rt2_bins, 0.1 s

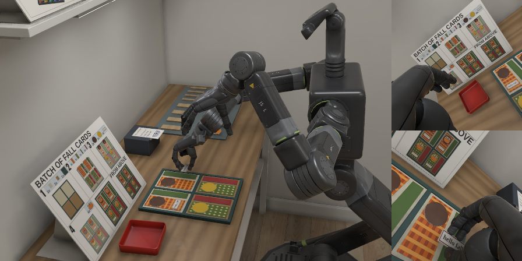R 511 172 869, 1 -1 -100, 100 -1 1, 16, tips 15 30 124, 24 60 125, 6 60 125, -10 43 56, -22 41 51. L 360 423 1167, 0 0 -100, -100 0 0, 96, tips 15 12 123, 21 -106 124, 4 -106 125, -13 -107 122, -28 -104 102. Base. Camera 109 1453 1725, 24 -85 -47, -97 -25 -3

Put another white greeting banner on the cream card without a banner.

0 126 134 127 128 128 128 253 128 128 128 128 128 128 128 128 128 128 128 128 128 128 128 128 128 128 128 128 128 0 128 128 128 128 128 128 128 128 128 128 128 128 128 128 128 128 128 128
